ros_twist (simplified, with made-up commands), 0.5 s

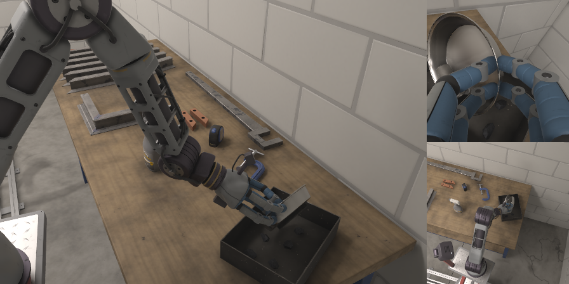R 843 -47 1042, 75 -43 -51, -36 -91 23, 0, tips 18 -6 147, 18 6 146, -18 6 146, -18 -6 146. Base. Camera 504 -559 1623, 29 78 -55, 94 -34 0

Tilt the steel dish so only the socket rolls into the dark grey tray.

twist: {linear: {x: -0.008, y: 0.019, z: 0.006}, angular: {x: -0.30, y: -0.13, z: 0.07}}
gripper: {position: 0.000}
thumb: {thumb_x: 0.001, thumb_y: 0.002, thumb_z: -0.002}
index: {index_x: 0.000, index_y: 0.000, index_z: 0.000}
middle: {middle_x: -0.002, middle_y: 0.000, middle_z: 0.000}
ring: {ring_x: 0.000, ring_y: 0.002, ring_z: -0.001}
cmd_vel: {linear: {x: 0.000, y: 0.000}, angular: {z: 0.000}}
